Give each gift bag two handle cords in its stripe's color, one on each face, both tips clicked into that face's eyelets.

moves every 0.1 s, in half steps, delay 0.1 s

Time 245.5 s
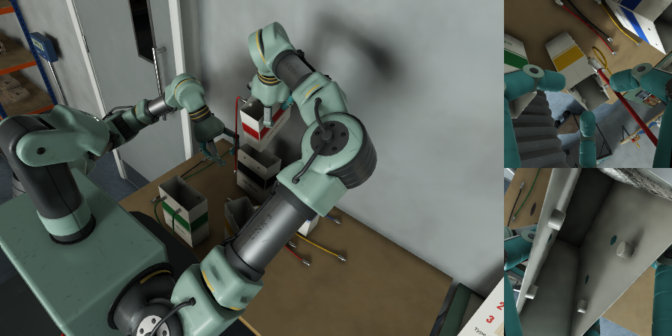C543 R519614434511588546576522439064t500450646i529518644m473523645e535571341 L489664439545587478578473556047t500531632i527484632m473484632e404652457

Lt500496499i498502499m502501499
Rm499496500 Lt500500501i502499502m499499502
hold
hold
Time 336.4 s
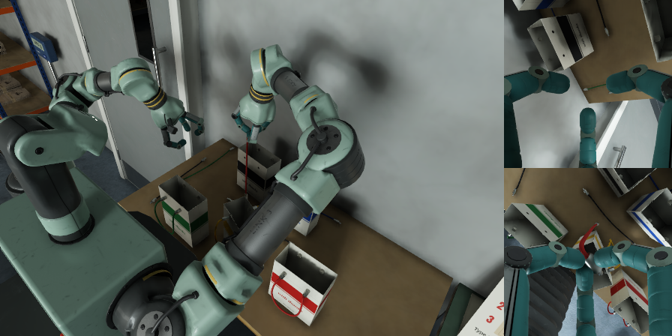C543 R507630431486595527586525455009t500488631i512509633m490502631e537580348 L464645442548586519446545429040t500528632i524486632m476486632e379624459

R505396472510546545500 L594532460513518505500
R504414474506542543500 L599534458513518505500
R503440477502534538500 L600534456513520505500
R501462481499528534500 L597534457513520505500e615508488
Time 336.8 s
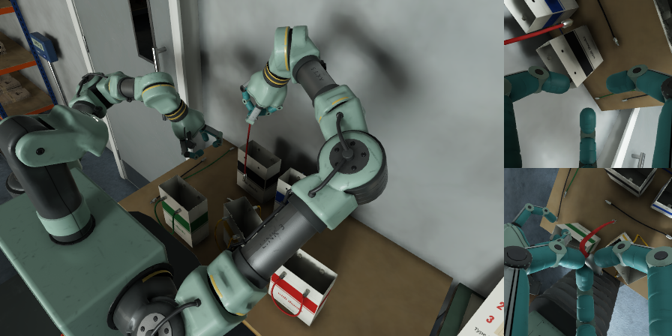C543 R507611427472588539561548437009t500488631i512509633m490502631e542577338 L479651436546586520438548438040t500528632i524486632m476486632e396623460

R498484484498520527500 L591532461513518505500e605514486
R498494488496516520500 L581530464511516504500e594510482
R499498491497508512500 L563522472507512503500e566504486
R498498495497504507500 L542514480506508502500e543498489
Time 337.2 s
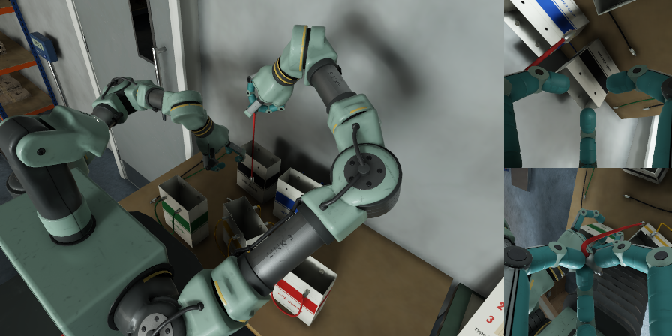C543 R507606424463582543542556429009t500488631i512509633m490502631e546579334 L495657430545587521430549448040t500528632i524486632m476486632e415624458

L520504489e522496494
R494498498 L505502493502502501500
L499498497
hold
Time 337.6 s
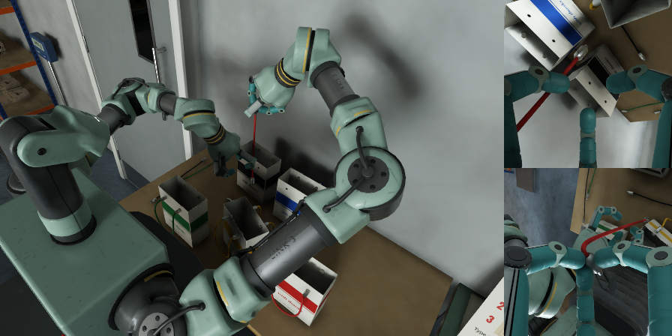C543 R507606424460581543539557427009t500488631i512509633m490502631e547580334 L501659427545587521427550452040t500528632i524486632m476486632e421623457

L498496499
hold
hold
L498496499
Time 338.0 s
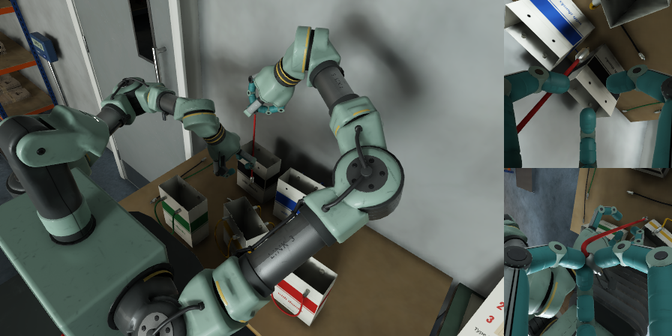C543 R507606424461581542539557427009t500488631i512509633m490502631e547580334 L501659428545587521427549453040t500528632i524486632m476486632e421623457

L497496501
hold
hold
hold
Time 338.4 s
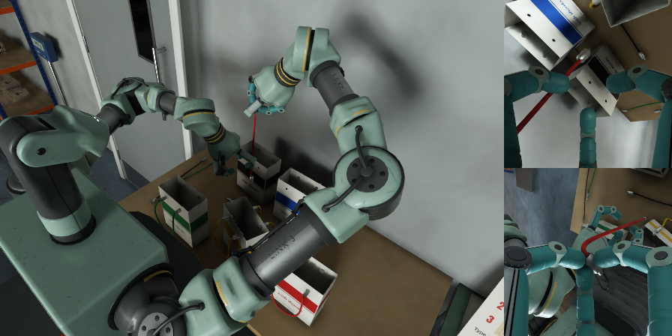C543 R507606424461581542539557427009t500488631i512509633m490502631e547580334 L501659428545587521427550453040t500528632i524486632m476486632e420623457

hold
hold
hold
hold
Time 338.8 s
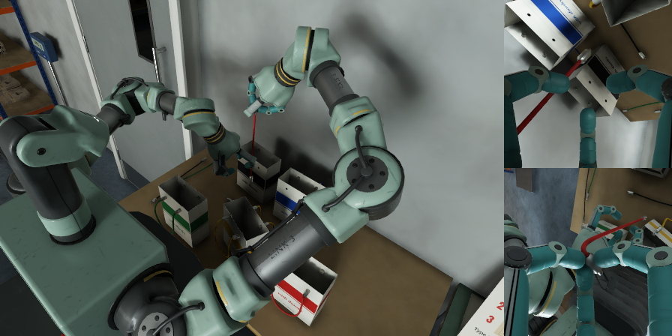C543 R507606424461581542539557427009t500488631i512509633m490502631e547580334 L501659428545587521427550453040t500528632i524486632m476486632e420623457

hold
hold
L501502498
L505510498
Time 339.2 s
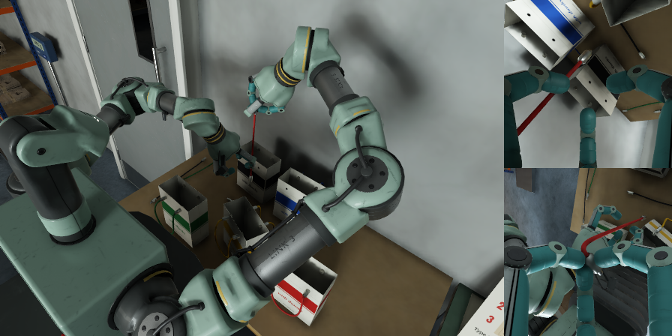C543 R507606424461581542539557427009t500488631i512509633m490502631e547580334 L501659428545587521427550453040t500528632i524486632m476486632e420623457

L513524499497502501500
L520534497t500496500i497502500m503502500
L527542498497502503500t500495500i496502500m504503500e519526495
L529544499497500501500i496502500m504503500e517518496
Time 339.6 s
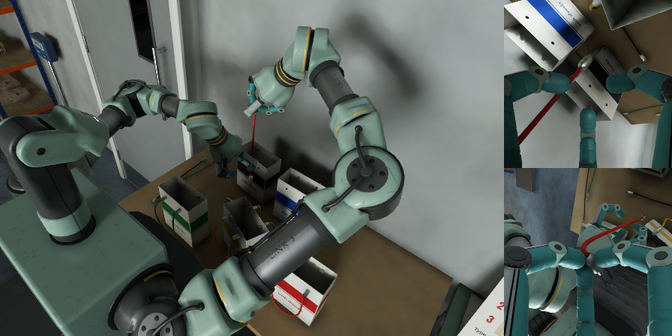C543 R507606424461581542539557427009t500488631i512509633m490502631e547580334 L503662428545587520427549453039t500528632i524486632m476486632e421625457

L529542499497500501500t500497500i496502500m504502500
L524538499497500501500t500497500i496502500m504502500
L519528497497502501500i496502500m504502500
L512518498t500497500i496503500m504502500
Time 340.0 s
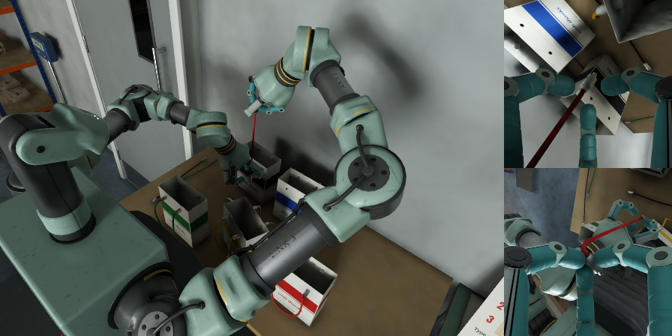C543 R507606424461581543539557427009t500488631i512509633m490502631e547579334 L508670428544588519426547452028t500522632i519489632m481489633e425628456

Lt500497500i496503500m504502500
Lt500496500i496503500m504502500
Lt500496500i496502500m504503500
Lt500496500i496502500m504503500
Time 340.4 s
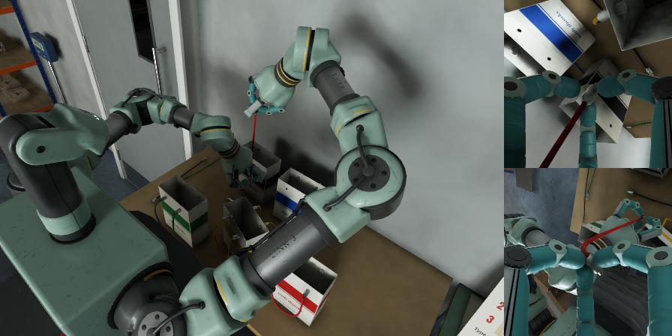C543 R507606424461581542539557427009t500488631i512509633m490502631e547580334 L510673428544588518425546452019t500519632i514492632m486492633e426630455

Lt500496500i496502500m504503500
Lt500496500i496502500m505502500
Lt500498500i499500500m501500500
Lt500495496i491505493m509505493
